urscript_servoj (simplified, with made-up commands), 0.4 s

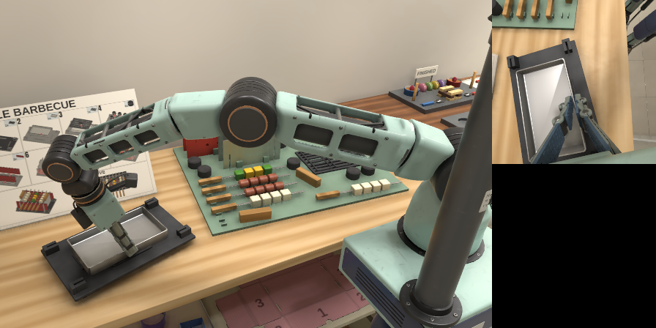R joints -59 71 -1 43 -13 78 -43, 412 503 898, 10 -30 -95, -96 -28 -2, 8. Torso joints 419. Base. Camera -366 589 1575, 76 -37 -53, -43 -90 1
servoj([-1.0364, 1.2468, -0.0183, 0.7487, -0.2342, 1.3626, -0.7443])
rq_move(241)
set_torso([0.419])
set_base([0.000, 0.000, 0.0000])

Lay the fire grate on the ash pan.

servoj([-1.0370, 1.2473, -0.0183, 0.7464, -0.2347, 1.3631, -0.7446])
rq_move(223)
set_base([0.000, 0.000, -0.0001])
